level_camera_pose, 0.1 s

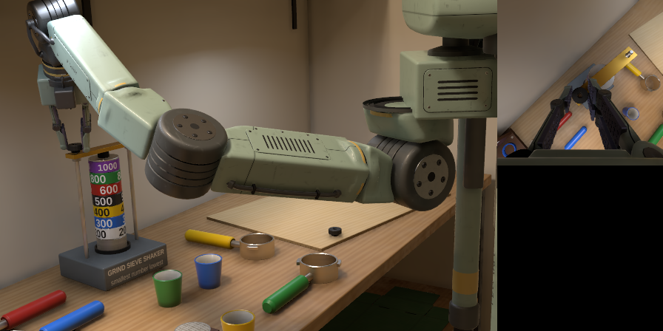R -329 227 1238, -8 88 46, 99 0 17, 26. Base. Camera 509, -1 23 97, 100 5 0
R418557559492588546599500517026 B500500500

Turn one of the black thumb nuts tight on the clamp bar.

R418557559514588545595500470017
